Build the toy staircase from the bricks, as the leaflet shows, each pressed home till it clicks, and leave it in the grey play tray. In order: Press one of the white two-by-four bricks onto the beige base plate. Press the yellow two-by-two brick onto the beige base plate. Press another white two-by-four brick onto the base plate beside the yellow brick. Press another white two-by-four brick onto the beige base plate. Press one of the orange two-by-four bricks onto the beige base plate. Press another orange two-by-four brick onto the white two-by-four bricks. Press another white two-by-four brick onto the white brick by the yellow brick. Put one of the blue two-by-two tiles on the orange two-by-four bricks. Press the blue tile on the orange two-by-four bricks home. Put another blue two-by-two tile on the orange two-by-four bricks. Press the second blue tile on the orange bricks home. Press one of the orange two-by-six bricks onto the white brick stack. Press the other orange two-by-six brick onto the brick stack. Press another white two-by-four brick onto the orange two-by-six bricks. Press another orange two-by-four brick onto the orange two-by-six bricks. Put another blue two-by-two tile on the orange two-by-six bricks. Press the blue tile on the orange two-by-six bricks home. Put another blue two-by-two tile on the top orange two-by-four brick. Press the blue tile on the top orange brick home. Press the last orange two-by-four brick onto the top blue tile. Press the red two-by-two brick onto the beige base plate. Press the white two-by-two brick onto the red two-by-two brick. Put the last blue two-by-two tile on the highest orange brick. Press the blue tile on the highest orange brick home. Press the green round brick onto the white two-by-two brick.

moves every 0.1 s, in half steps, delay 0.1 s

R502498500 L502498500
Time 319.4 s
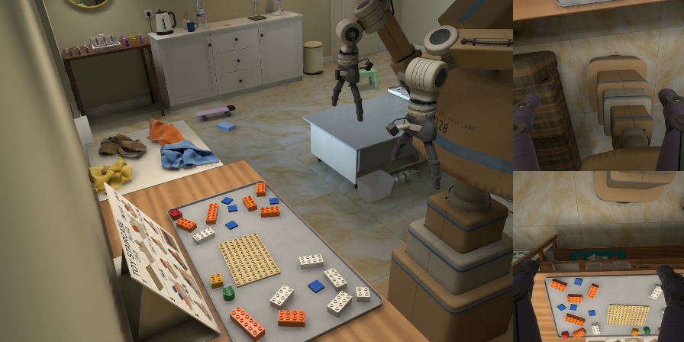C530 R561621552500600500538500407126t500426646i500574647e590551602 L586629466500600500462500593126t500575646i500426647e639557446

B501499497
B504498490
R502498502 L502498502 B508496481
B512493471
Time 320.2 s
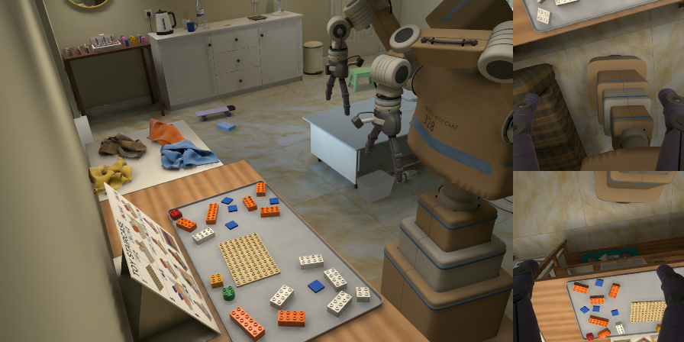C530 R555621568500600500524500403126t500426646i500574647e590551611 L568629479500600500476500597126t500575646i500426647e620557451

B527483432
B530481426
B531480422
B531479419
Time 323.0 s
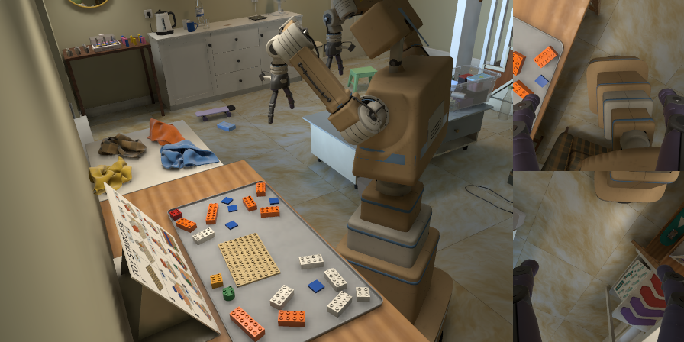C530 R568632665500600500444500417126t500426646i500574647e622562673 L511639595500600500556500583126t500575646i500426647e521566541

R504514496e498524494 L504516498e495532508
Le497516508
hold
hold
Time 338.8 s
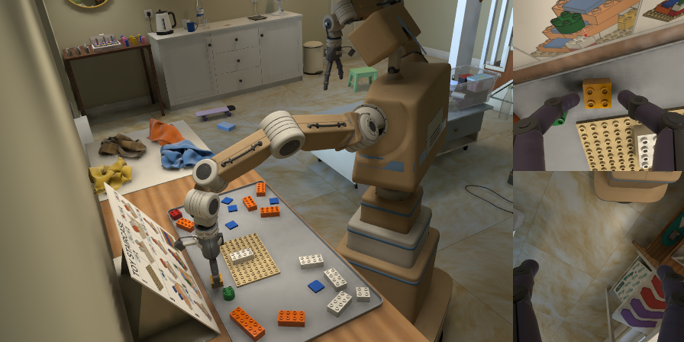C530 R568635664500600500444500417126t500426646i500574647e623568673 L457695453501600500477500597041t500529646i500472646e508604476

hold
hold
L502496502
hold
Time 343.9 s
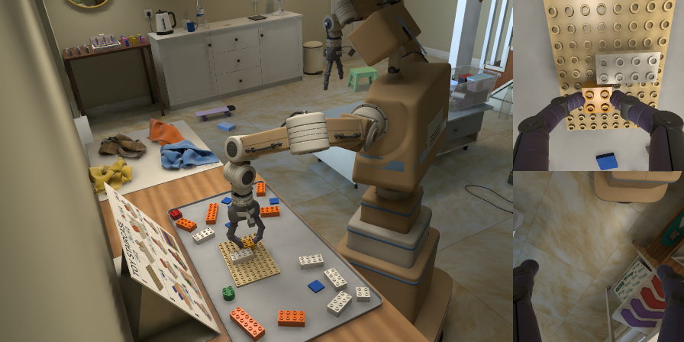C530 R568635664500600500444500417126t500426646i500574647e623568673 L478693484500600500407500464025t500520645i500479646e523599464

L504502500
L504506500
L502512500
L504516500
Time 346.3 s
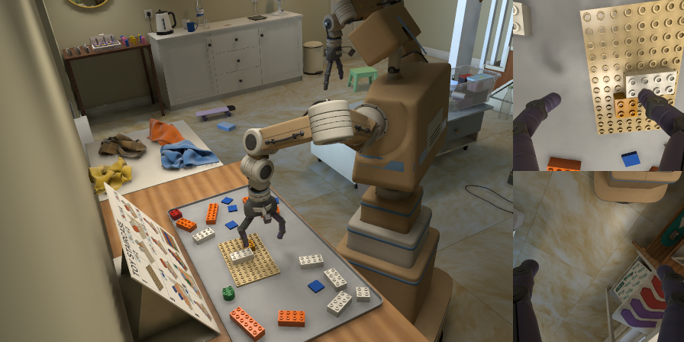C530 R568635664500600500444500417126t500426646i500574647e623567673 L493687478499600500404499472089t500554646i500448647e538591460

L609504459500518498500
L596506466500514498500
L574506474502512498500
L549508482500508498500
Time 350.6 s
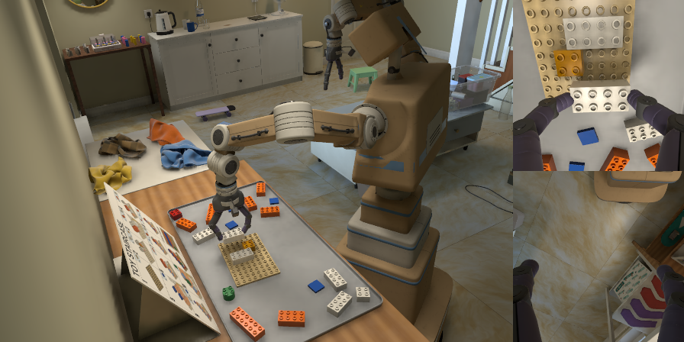C530 R568635664500600500444500417126t500426646i500574647e623567673 L467687489500600500407500464057t500539646i500466646e516596472

L504508500
L504514500
L504518500
L504516500
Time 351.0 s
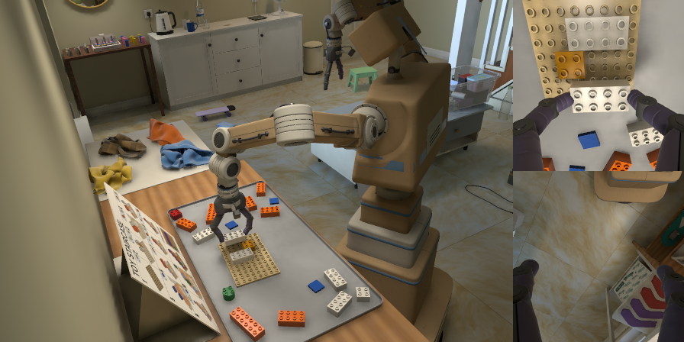C530 R568635664500600500444500417126t500426646i500574647e623567673 L468690489500600500407500463057t500539646i500466646e516597472

L504508500
L504502500
hold
hold
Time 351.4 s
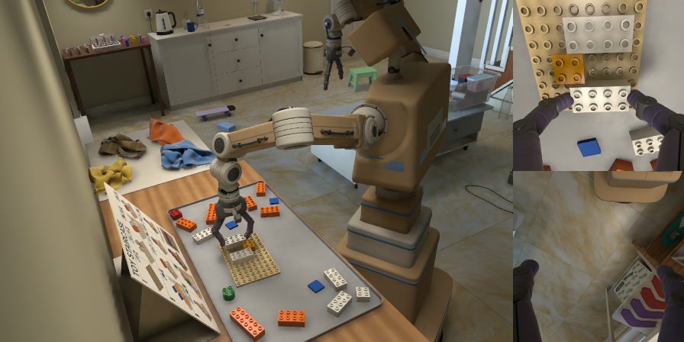C530 R568635664500600500444500417126t500426646i500574647e623567673 L468693489500600500407500463057t500539646i500466646e515599471

L502498500
L502500500
L504500500
L504502500
L504506500
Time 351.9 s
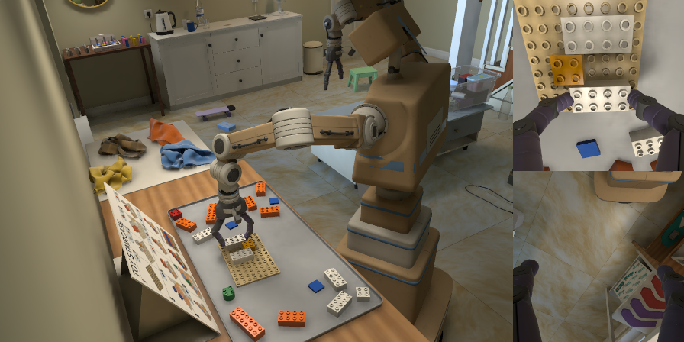C530 R568635664500600500444500417126t500426646i500574647e623567673 L468693489500600500407500463057t500539646i500466646e515599471

L502514500
L502520500
L504524500
L504524498
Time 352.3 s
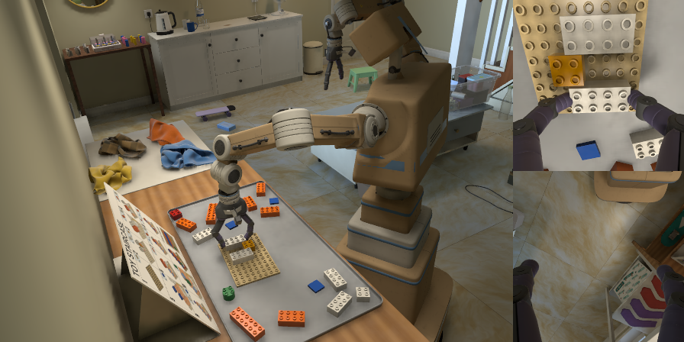C530 R569635664500600500444500417126t500426646i500574647e622567673 L468694489500600500407500463057t500539646i500466646e514600471

L504518500
L504508500
L504498500
L504498500
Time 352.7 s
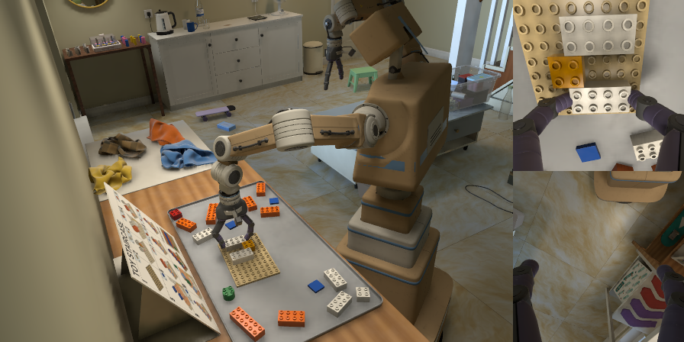C530 R568635664500600500444500417126t500426646i500574647e622568673 L468695489500600500407500463056t500539646i500466646e514600471

L504498500
hold
hold
Lt500477495i500533490
L502496500t500492499i500512498
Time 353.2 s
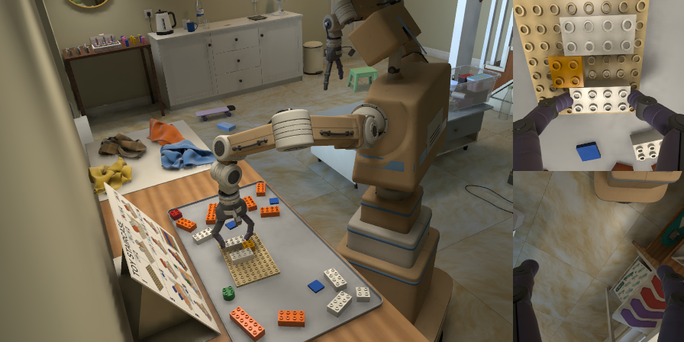C530 R568635664500600500444500417126t500426646i500574647e622567673 L468695489500600500407500463057t500539646i500466646e515600471

Lt500501500i500499500
L502492500t500503500i500497500
L502480502t500505500i500496500
L494468504498498500500t500512500i500487500
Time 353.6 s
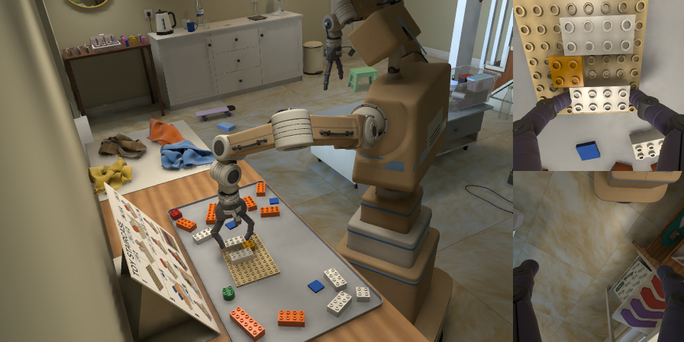C530 R568635664500600500444500417126t500426646i500574647e622567673 L468694489500600500407500463062t500542646i500463646e515599471

L467464517498490500500t500509500
L436466529500480500500t500504500i500492500
L417480539500476500500t500499500
L415496543500476500500
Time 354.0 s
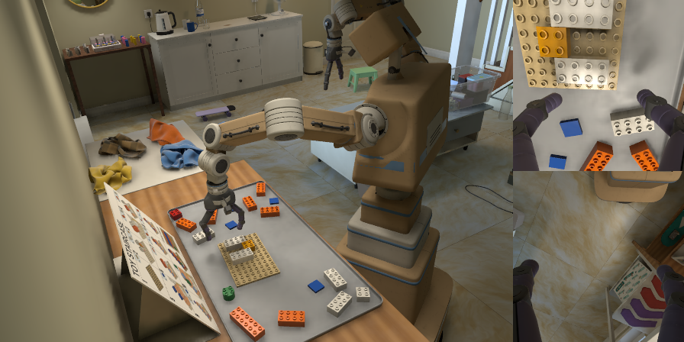C530 R568635664500600500444500417126t500426646i500574647e623567673 L458687493501600500411500454082t500550646i500452646e510596479

L427504538500480502500
L442506529500482504500
L463506517502488504500
L481508510502494502500
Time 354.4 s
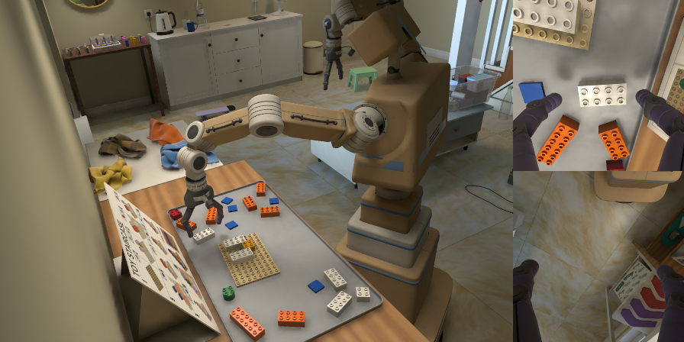C530 R568635664500600500444500417126t500426646i500574647e623567673 L444689501501600500419500442081t500549646i500452646e499600497

L494504504
hold
hold
hold
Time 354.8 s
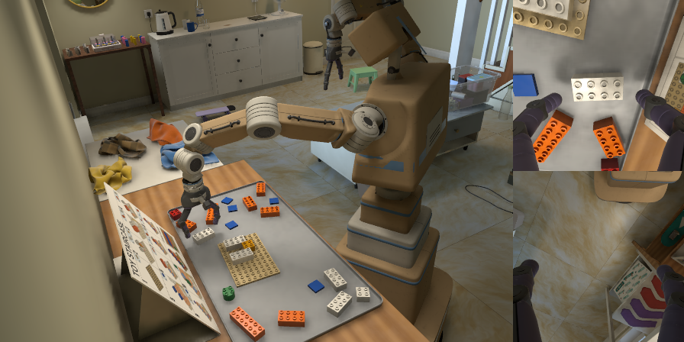C530 R568635664500600500444500417126t500426646i500574647e623567673 L442690502501600500419501441081t500549646i500452646e497602500

hold
L504510498
L504524498
L504524498
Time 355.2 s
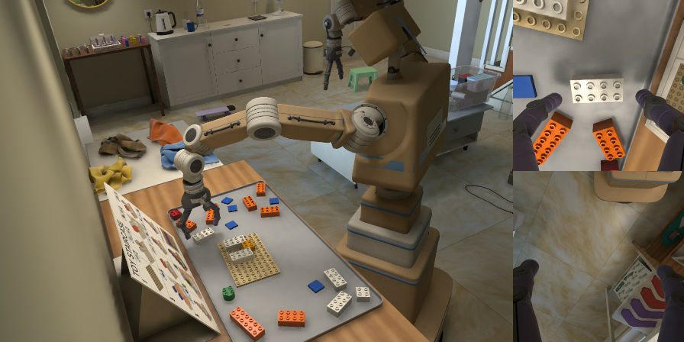C530 R568635664500600500444500417126t500426646i500574647e623567673 L442692501500600500419500441081t500549646i500452646e497602499

L504514500
hold
L504498500
hold
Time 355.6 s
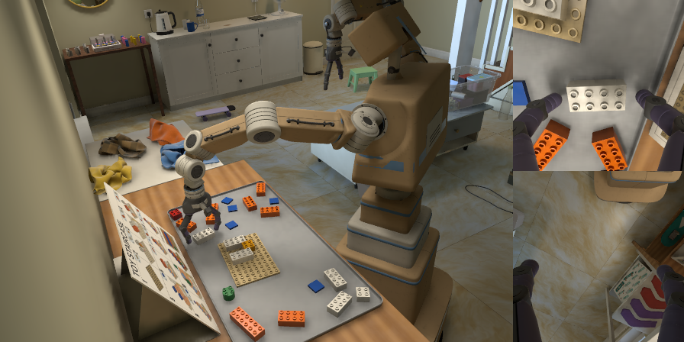C530 R568635664500600500444500417126t500426646i500574647e623567673 L442696501500600500419500441081t500549646i500452646e497605499

hold
Lt500488500i500513500
hold
Lt500490500i500512500
Lt500494500i500501500
Lt500491499i500515498
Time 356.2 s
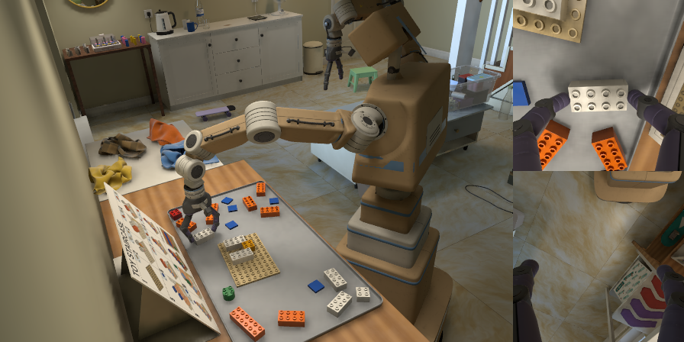C530 R568635664500600500444500417126t500426646i500574647e623567673 L442696501500600500419500441061t500539646i500462646e497605499

Lt500480495i500531492
Lt500473492i500544485
Li500542485
L504486500t500470491i500544484
L504468500
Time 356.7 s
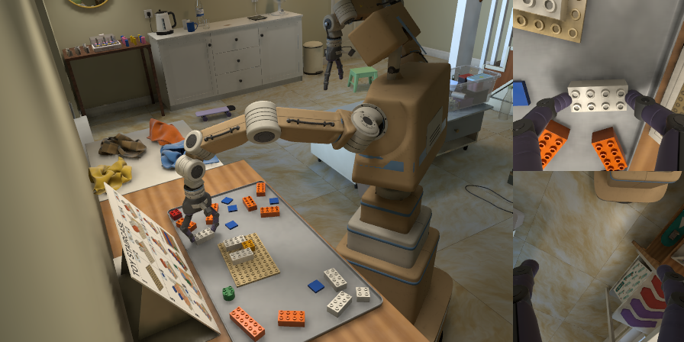C530 R568635664500600500444500417126t500426646i500574647e623567673 L442696501500600500419500441057t500537646i500463646e497605499

L519452484500504500500
L547444458500510500500
L572454430500514500500
L587474415498518500500
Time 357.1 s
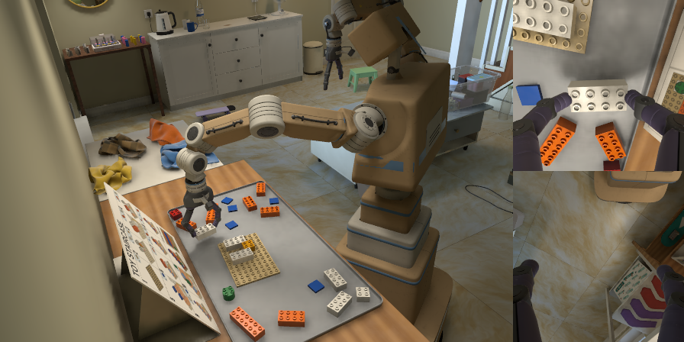C530 R568635664500600500444500417126t500426646i500574647e623567673 L446687497500600500417500443057t500537646i500463646e501598493

L593490408498520500500
L593496408500520498500
L586500419500518498500
L573502434498516498500
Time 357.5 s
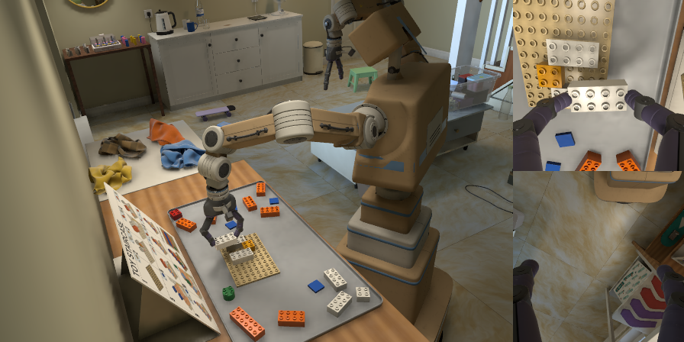C530 R568635664500600500444500417126t500426646i500574647e623567673 L464684478499600501410499456057t500537646i500463646e517596471

L554504451498512498500
L535508467498506498500
L521508482
hold
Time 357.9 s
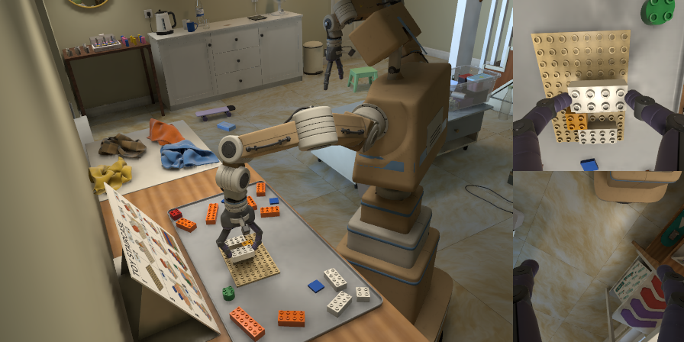C530 R568635664500600500444500417126t500426646i500574647e623568673 L475686467499600501407500464057t500537646i500463646e527596463

L504498500
hold
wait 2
L502504502
L502512502
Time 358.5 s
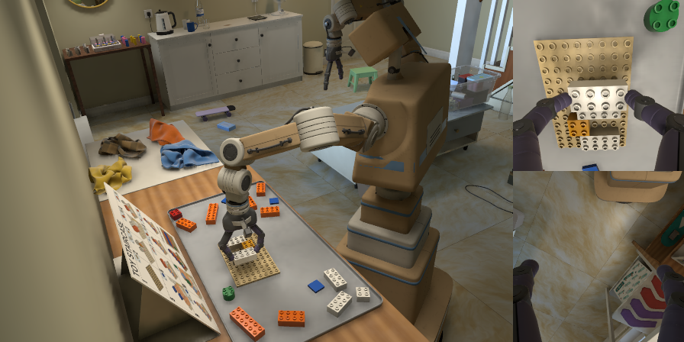C530 R568635664500600500444500417126t500426646i500574647e622568673 L476687466500600500407500464057t500537646i500463646e528596462

L504518502
L504518502
L502514502
L502510502
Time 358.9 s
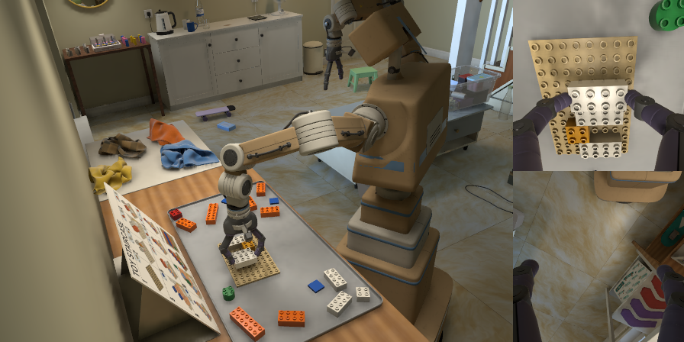C530 R568635664500600500444500417126t500426646i500574647e623568673 L476691466500600500407500463057t500537646i500463646e527598462

hold
hold
hold
hold
L502498502
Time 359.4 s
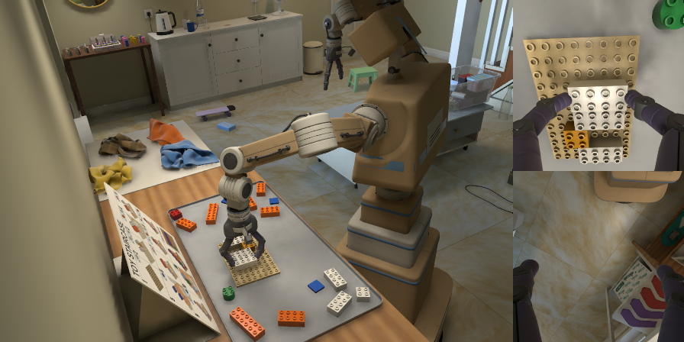C530 R568635664500600500444500417126t500426646i500574647e623568673 L476693466500600500407500464057t500537646i500463646e526599462

L502500502
L502502502
L502506500
L504512500
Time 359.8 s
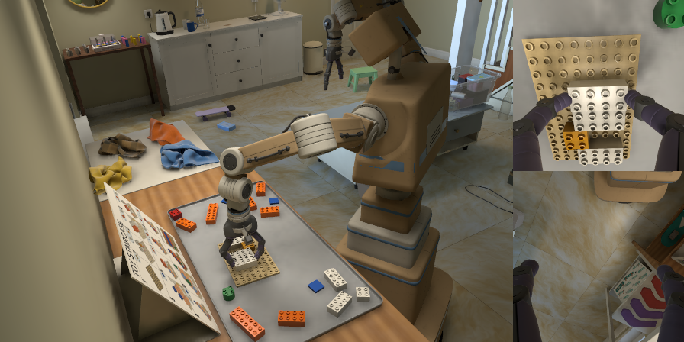C530 R568635664500600500444500417126t500426646i500574647e623568673 L476693467500600500407500464057t500536646i500463646e526600461

L504520500
L504526500
hold
hold
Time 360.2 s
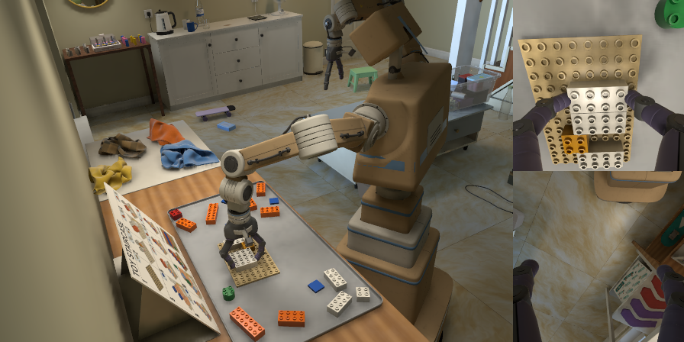C530 R568635664500600500444500417126t500426646i500574647e622567673 L476695466499600500407499464056t500536645i500463646e526601461

L504508500
L504498500
L504498500
hold
L504498502
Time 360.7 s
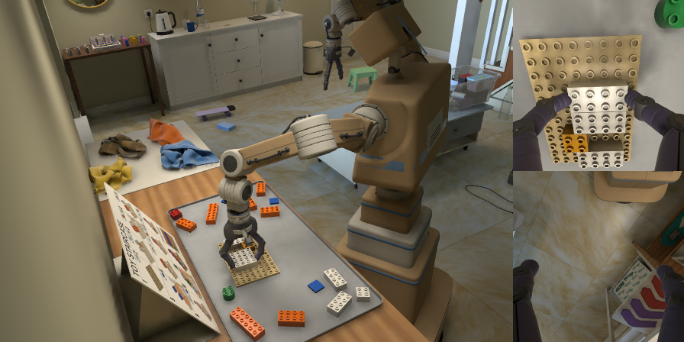C530 R568635664500600500444500417126t500426646i500574647e622568673 L476694466500600500407500464057t500536645i500463646e526600461

hold
Lt500477494i500534490
Lt500492499i500512499
L504496500t500501500i500499500
L502494500t500503500i500497500
L502492502t500504500i500495500
L504478506t500517500i500484500
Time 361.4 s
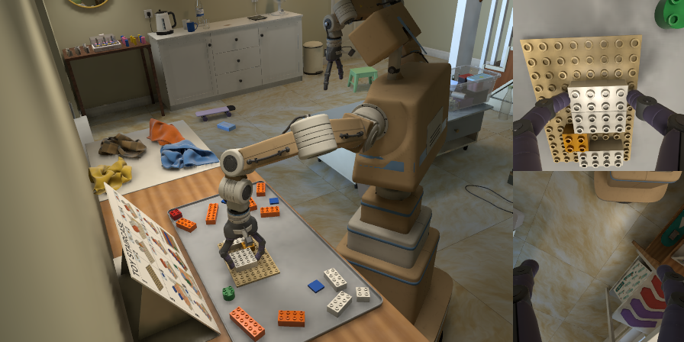C530 R568635664500600500444500417126t500426646i500574647e622568673 L476694466500600500407500464061t500539645i500461646e526600461

L507464517500502500500t500517500i500483500
L518462553500508500500t500512500i500488500
L530470590500514500500i500496500
L535482609500518500500
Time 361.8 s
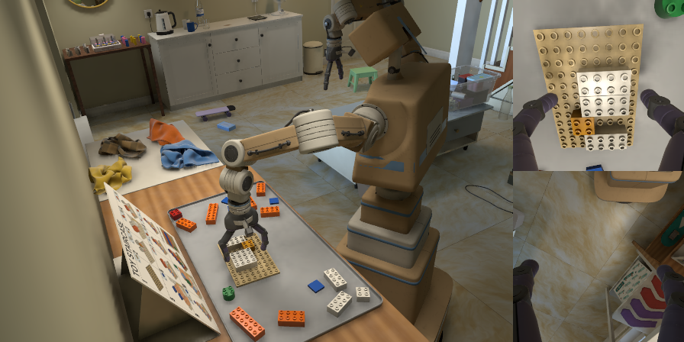C530 R568635664500600500444500417126t500426646i500574647e623568673 L478688474500600500406500467094t500556646i500445647e528596462

L538494621500520498500
L538500625502520498500
L538500625502518500500
L538500623502518500500e450482556
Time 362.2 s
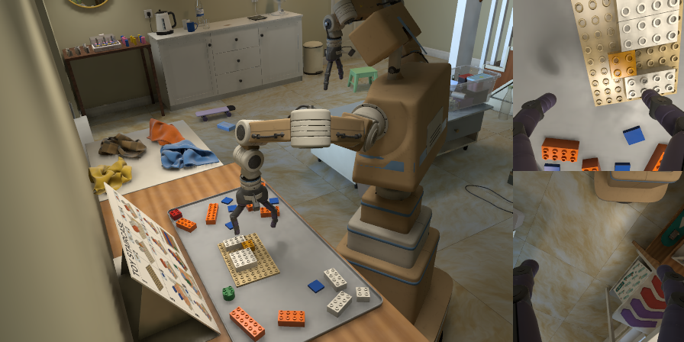C530 R568635664500600500444500417126t500426646i500574647e622567673 L485687497500600499402500479094t500556646i500445647e523596465

L536502619502518498500e448468573
L532506602504516498500e456472572
L527508582504512498500
L519510555504508500500
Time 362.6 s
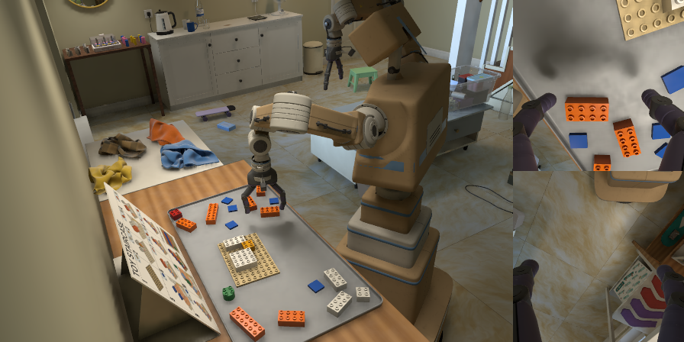C530 R568635664500600500444500417126t500426646i500574647e622568673 L492688521500600498400499492094t500556646i500445647e513591479

L511510531
L507506513
hold
hold
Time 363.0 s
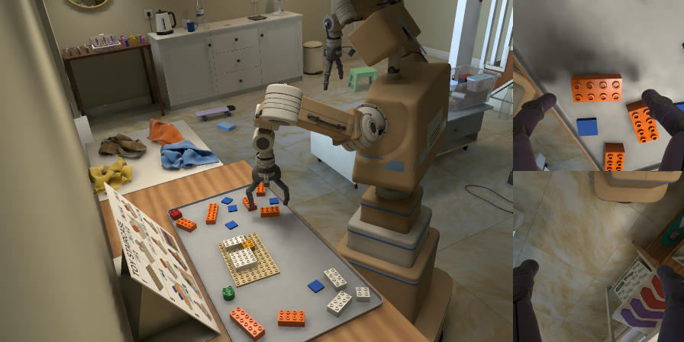C530 R568635664500600500444500417126t500426646i500574647e622568673 L494690529500600499400500496094t500556646i500445647e510589486

hold
L502512500500502500500t500485500i500512500
L502526500
L502526500500500500500i500512500
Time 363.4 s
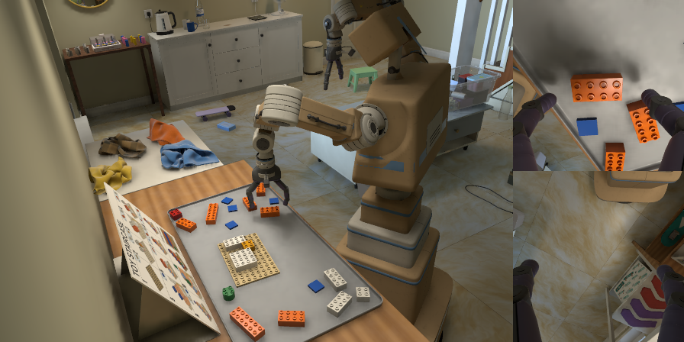C530 R568635664500600500444500417126t500426646i500574647e623568673 L494691529500600500400500496089t500553646i500447647e509590486

L502514500i500512500
L504506500i500512500
Lt500498500i500511500
Lt500490500i500500499
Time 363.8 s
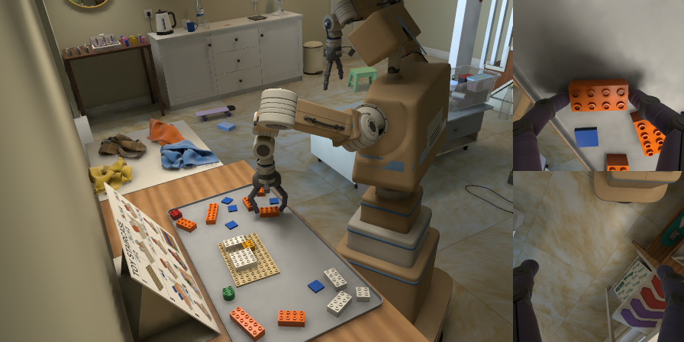C530 R568635664500600500444500417126t500426646i500574647e623568673 L495696529500600500400500496061t500541646i500463647e507592487

Lt500489499i500514497
Lt500479496i500530491
L502494500t500473492i500546483
L502480500i500544483
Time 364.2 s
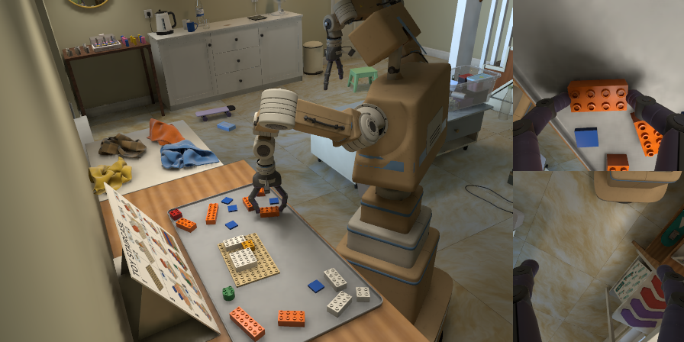C530 R568635664500600500444500417126t500426646i500574647e623568673 L495696529500600500400500496058t500538646i500464646e507592487

L501462492t500471492i500545483
L495450460500494500500i500544483
L486450427500490500500
L480466399500486500500
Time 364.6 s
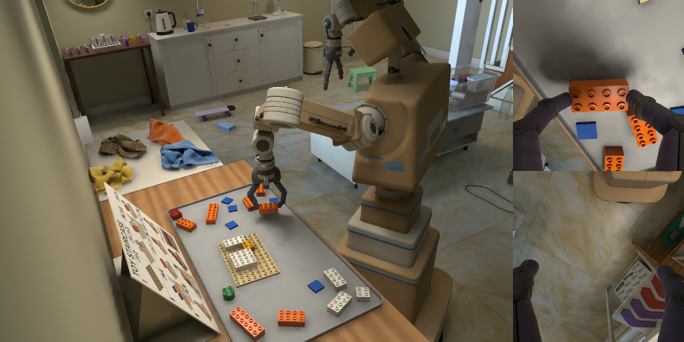C530 R568635664500600500444500417126t500426646i500574647e622568673 L494689525500600500400500494057t500538646i500464646e512590482

L478482383498484500500e553524431
L478492379496484500500e552504452
L476492380496484500500e548494468
L476494376496482500500e542492476
